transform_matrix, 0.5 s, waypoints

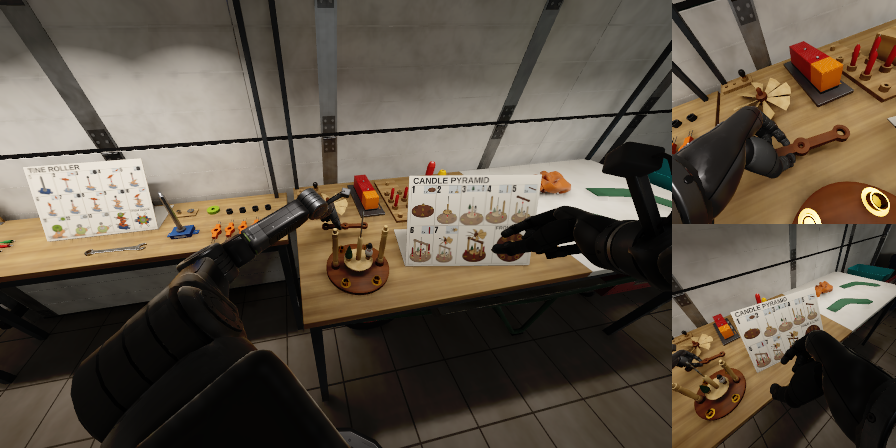R 462 48 334, 0 64 -77, 100 -1 0, 21, tips 15 21 124, 15 72 126, 6 44 75, -10 40 66, -21 39 59. L 531 511 63, 32 -25 -91, -62 -79 0, 5, tips 15 -31 124, 16 -58 125, 7 -45 63, -10 -41 57, -22 -41 51. Base. Head 44 39. Camera 60 62 603, 55 54 -64, 70 -72 -1
right matrix: 0.005 1.000 0.004 0.462 0.768 -0.006 0.641 0.048 0.641 0.000 -0.768 0.334; gripper: 0.021; thumb: 0.015 0.021 0.124; index: 0.015 0.072 0.126; middle: 0.006 0.044 0.075; ring: -0.010 0.040 0.066; little: -0.021 0.039 0.059
left matrix: 0.719 -0.617 0.319 0.531 -0.563 -0.787 -0.254 0.511 0.408 0.003 -0.913 0.063; gripper: 0.005; thumb: 0.015 -0.031 0.124; index: 0.016 -0.058 0.125; middle: 0.007 -0.045 0.063; ring: -0.010 -0.041 0.057; little: -0.022 -0.041 0.051
base: 0.000 0.000 0.000
head: 0.769 0.680

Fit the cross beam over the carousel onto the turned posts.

right gripper: 0.022; middle: 0.006 0.044 0.074; little: -0.021 0.039 0.060
left matrix: 0.720 -0.617 0.318 0.524 -0.562 -0.787 -0.253 0.502 0.406 0.004 -0.914 0.078; gripper: 0.000; thumb: 0.016 -0.040 0.122; index: 0.017 -0.049 0.122; ring: -0.010 -0.043 0.056; little: -0.021 -0.041 0.051
base: -0.001 0.000 0.000
